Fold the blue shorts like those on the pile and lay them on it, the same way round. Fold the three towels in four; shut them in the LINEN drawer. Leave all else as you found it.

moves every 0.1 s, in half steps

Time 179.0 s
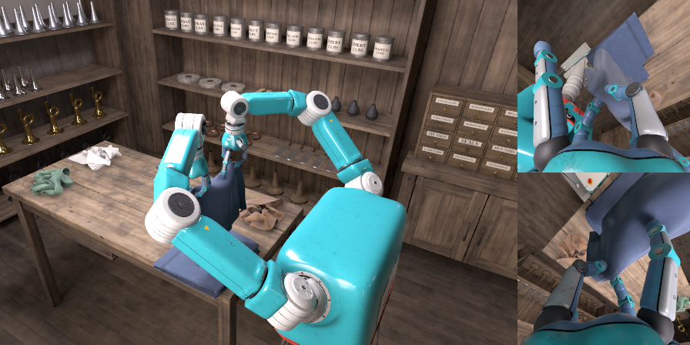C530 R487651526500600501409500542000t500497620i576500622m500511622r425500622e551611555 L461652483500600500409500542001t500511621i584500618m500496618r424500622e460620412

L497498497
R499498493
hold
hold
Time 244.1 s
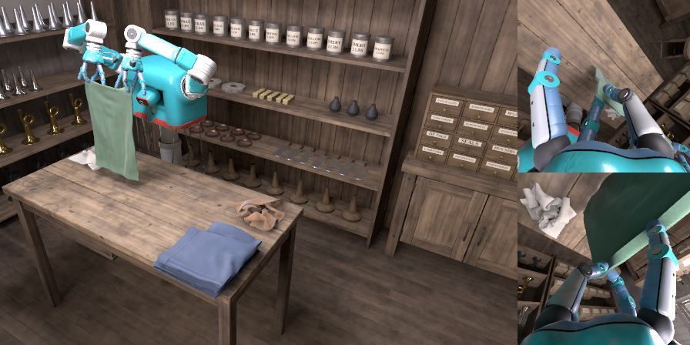C530 R326622655484595472453468418000t500500622i576500622m500513622r425500622e285596719 L376622626485595472453468418000t500508626i576500622m500495628r424500622e448601629

R550458516499500501500e541460508 L550458519e545482524
R549456517e544458511 L552456520e543480528
R552454520e544466508 L553456524
R550456519499500501500 L550456521499498501500
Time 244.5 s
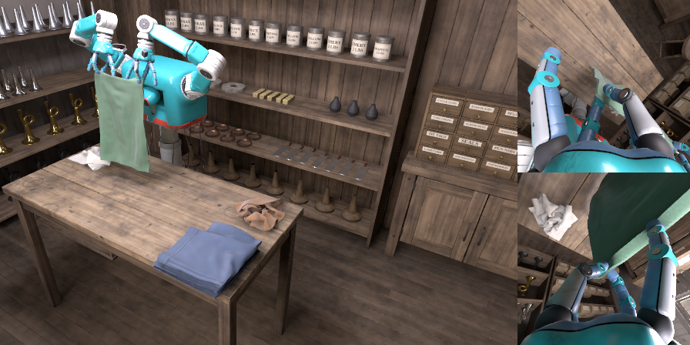C530 R337613659483594472453467418000t500500622i576500622m500513622r425500622e295588720 L387613631484594471453467418000t500508626i576500622m500495628r424500622e457598634

R543462514e539472510 L543462517e532490522
R539466513497500500500e536470515 L539466515e530488524
R531472512e528476512 L529472514
R520480509 L521480511
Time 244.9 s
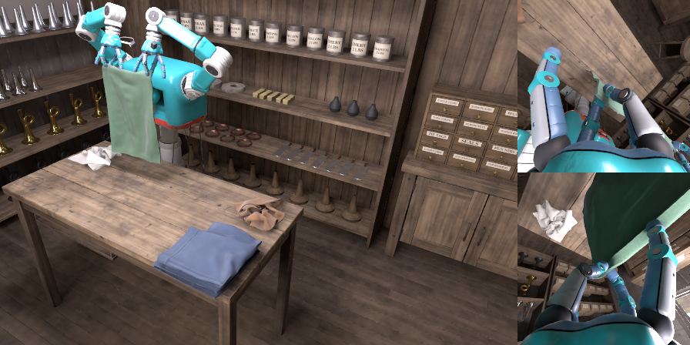C530 R345607662483594470453466418000t500500622i576500622m500513622r425500622e302583723 L394607634484594470454466418000t500508626i576500622m500495628r424500622e463596638

R508490503 L511490503
hold
hold
hold
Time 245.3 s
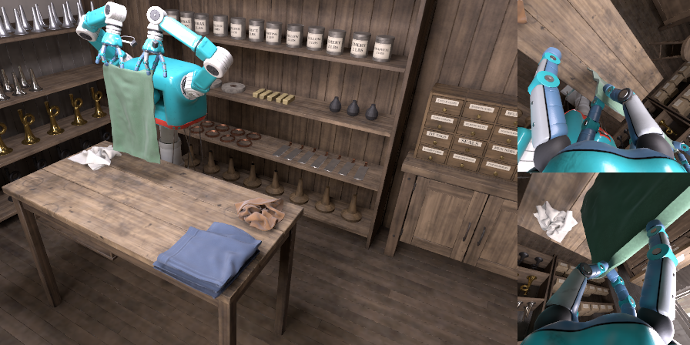C530 R345607662483594471453466418000t500500622i576500622m500513622r425500622e304582723 L395606633484594471454466418000t500508626i576500622m500495628r424500622e463596639

L500498503499500501500
hold
hold
hold
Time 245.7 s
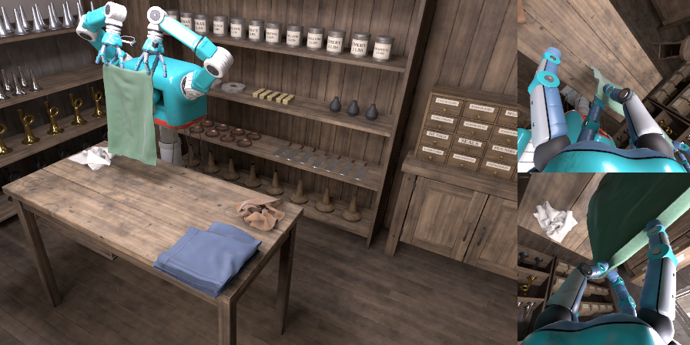C530 R345607661483594471453466418000t500500622i576500622m500513622r425500622e303582723 L395607634483594470454466418000t500508626i576500622m500495628r424500622e464596639

hold
hold
hold
hold
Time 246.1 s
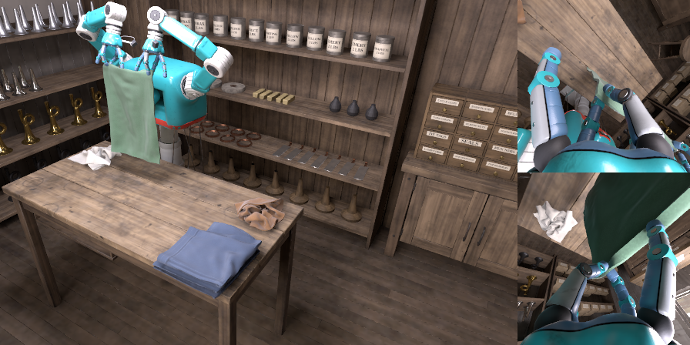C530 R345607661483594471453466418000t500500622i576500622m500513622r425500622e303582723 L395607634483594470454466418000t500508626i576500622m500495628r424500622e464596639

hold
hold
hold
hold
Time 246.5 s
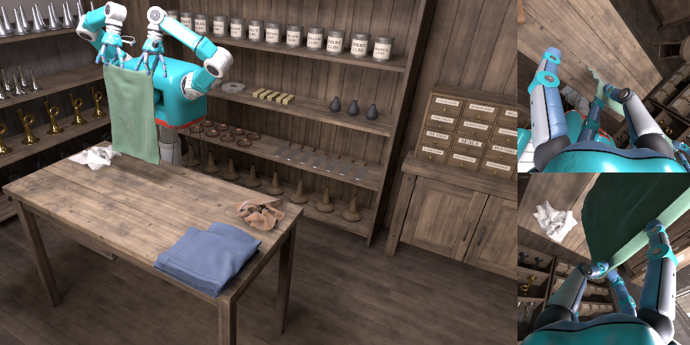C530 R345607661483594470453466418000t500500622i576500622m500513622r425500622e303582723 L395607634483594470454466418000t500508626i576500622m500495628r424500622e464596639

hold
hold
hold
hold
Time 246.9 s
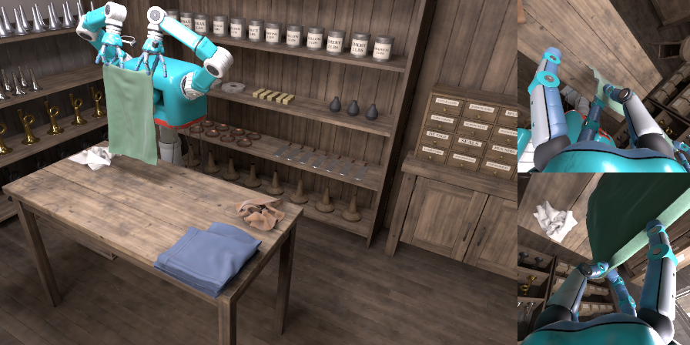C530 R345607661483594470453466418000t500500622i576500622m500513622r425500622e303582723 L395607634483594470454466418000t500508626i576500622m500495628r424500622e464596639

hold
hold
hold
hold
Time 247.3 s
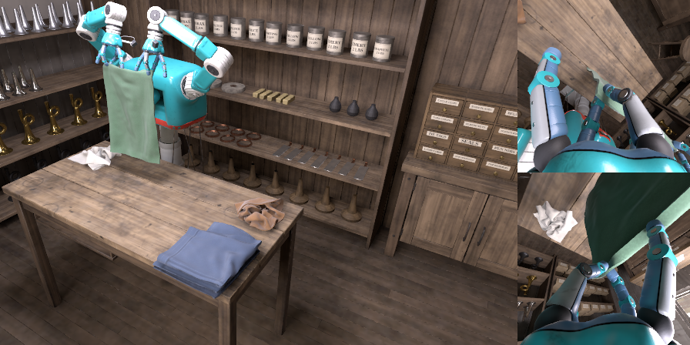C530 R345607661483594470453466418000t500500622i576500622m500513622r425500622e303582723 L395607634483594470454466418000t500508626i576500622m500495628r424500622e464596639

hold
hold
hold
hold
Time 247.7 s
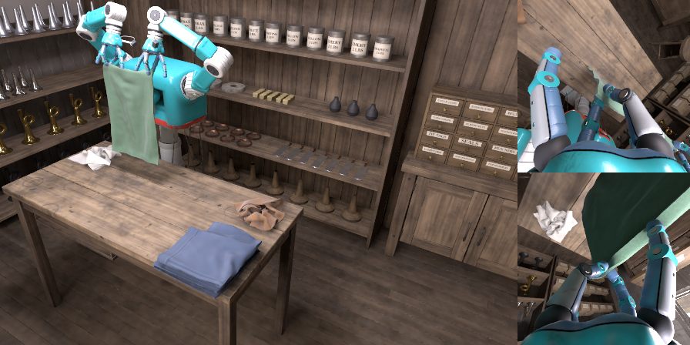C530 R345607661483594470453466418000t500500622i576500622m500513622r425500622e303582723 L395607634483594470454466418000t500508626i576500622m500495628r424500622e464596639

hold
hold
hold
hold
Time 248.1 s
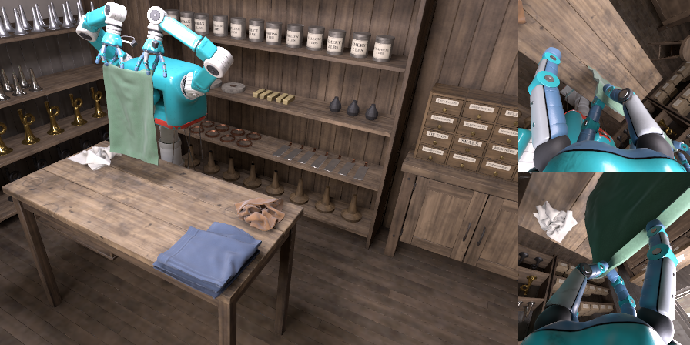C530 R345607661483594470453466418000t500500622i576500622m500513622r425500622e303582723 L395607634483594470454466418000t500508626i576500622m500495628r424500622e464596639

hold
hold
hold
hold
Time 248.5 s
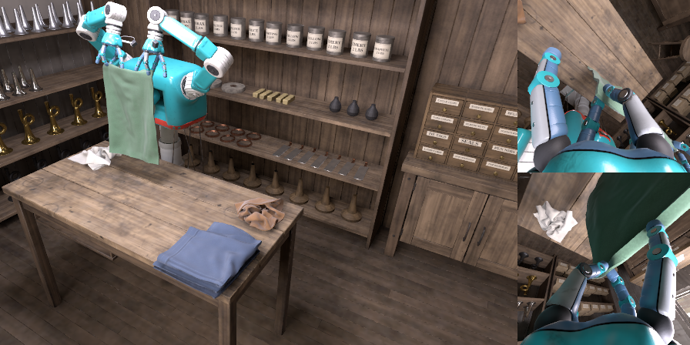C530 R345607661483594470453466418000t500500622i576500622m500513622r425500622e303582723 L395607634483594470454466418000t500508626i576500622m500495628r424500622e464596639

hold
hold
hold
hold
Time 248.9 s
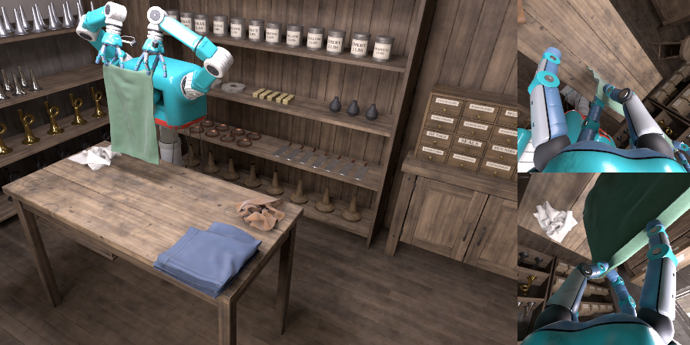C530 R345607661483594470453466418000t500500622i576500622m500513622r425500622e303582723 L395607634483594470454466418000t500508626i576500622m500495628r424500622e464596639

hold
hold
R500498503 L500496503 B498501500
B489501500
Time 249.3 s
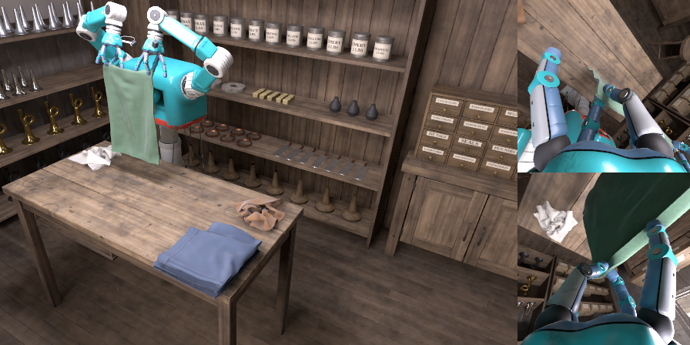C530 R345607662483594471453466418000t500500622i576500622m500513622r425500622e304582723 L394607634483594470454466418000t500508626i576500622m500495628r424500622e464596639

B474501500
B461500506
B456499510
B460499509
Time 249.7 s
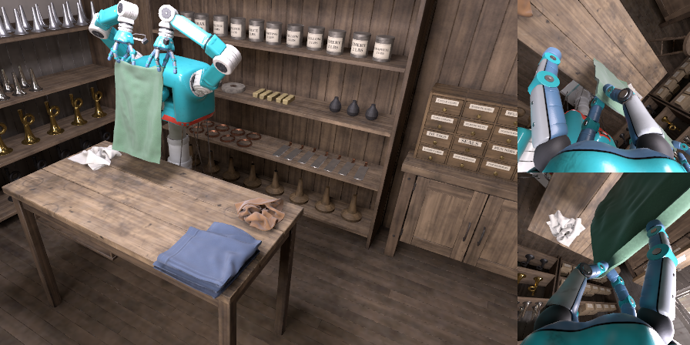C530 R355606677483594470452466419000t500500622i576500622m500513622r425500622e312582736 L404606648482594470453465419000t500508626i576500622m500495628r424500622e471596649

B471499509
hold
L493502490
hold
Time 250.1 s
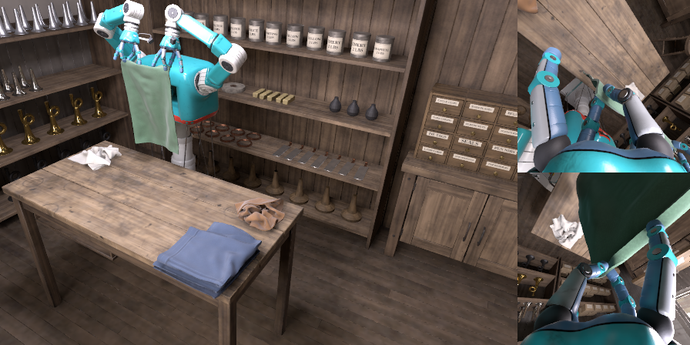C530 R358607679483594471453466418000t500500622i576500622m500513622r425500622e317582741 L408607651483594470454466418000t500508626i576500622m500495628r424500622e477596656

hold
hold
hold
R499498499
